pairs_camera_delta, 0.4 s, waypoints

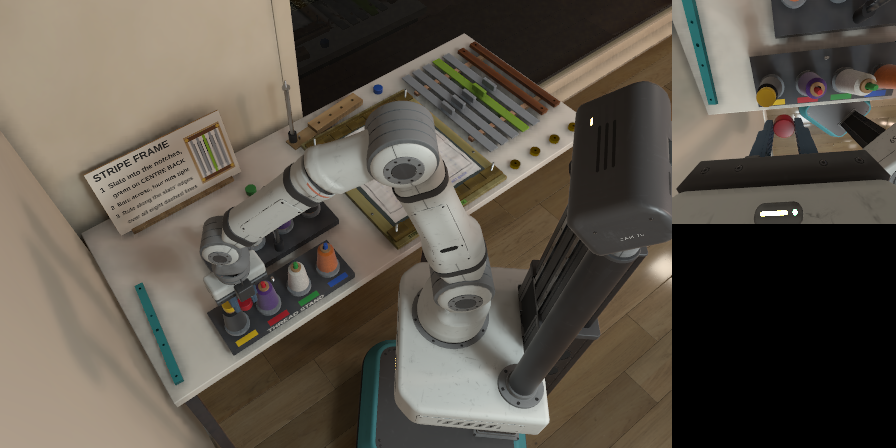R -189 158 1157, 4 58 81, 82 -49 31, 29. Base. Camera 1998, -4 -57 -82

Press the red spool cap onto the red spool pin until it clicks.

position x=+26 y=-45 z=+38 rotation rx=+0.3 ry=+0.2 rz=-0.2 grip=-29 | base forward=+0 left=+0 turn_left=+0.0
